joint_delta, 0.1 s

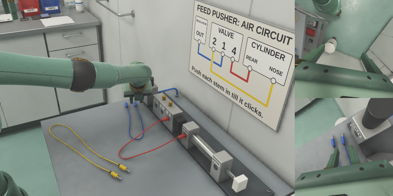R joints 78 20 -98 42 -80 56 -67, 646 -155 55, 24 44 -86, 87 -49 -1, 30. L joints 110 75 -79 119 164 -143 104, 351 358 365, 0 0 -100, 0 100 0, 110. Torso joints 398. Base. Camera 62 -979 680, 53 67 -52, 79 -62 0

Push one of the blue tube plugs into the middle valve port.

R498499493520484464533493 B500500500
